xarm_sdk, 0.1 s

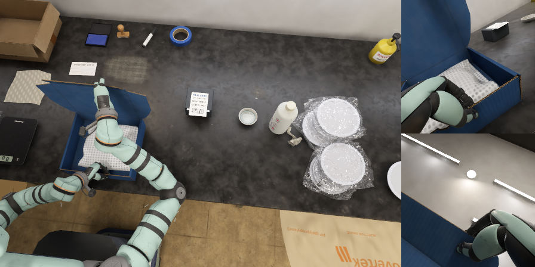R 644 -70 381, 74 36 -56, 60 0 80, 0, tips 14 31 104, 18 43 105, 3 41 103. L 415 -44 70, 0 -34 -94, -100 1 0, 0, tips 12 -34 104, 17 -43 104, 2 -43 105. Base. Camera 193 -451 1185, 36 4 -93, 10 -100 0
right.set_servo_cartesian([644.2, -70.3, 381.4, 125.2, -12.5, 107.5])
right.set_gripper_position(0)
right.move_thumb(13.9, 31.3, 104.2)
right.move_index(17.7, 43.0, 105.1)
right.move_middle(3.4, 41.3, 103.1)
left.set_servo_cartesian([415.0, -44.1, 70.4, -179.9, -20.2, -90.7])
left.set_gripper_position(0)
left.move_thumb(12.3, -33.6, 103.7)
left.move_index(16.8, -42.9, 104.1)
left.move_middle(2.0, -43.2, 105.3)
base.move(0.0, 0.0, 0.0)

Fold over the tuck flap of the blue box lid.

right.set_servo_cartesian([630.7, -69.4, 375.5, 115.4, -9.7, 109.4])
right.move_thumb(17.1, 62.7, 87.3)
right.move_index(15.4, 21.5, 93.2)
right.move_middle(3.7, 36.9, 100.6)
left.set_servo_cartesian([414.4, -44.2, 70.6, -180.0, -20.2, -90.6])
left.move_thumb(16.9, -63.2, 87.2)
left.move_index(16.4, -25.3, 93.9)
left.move_middle(4.2, -30.8, 98.4)
base.move(0.0, 0.2, 0.0)
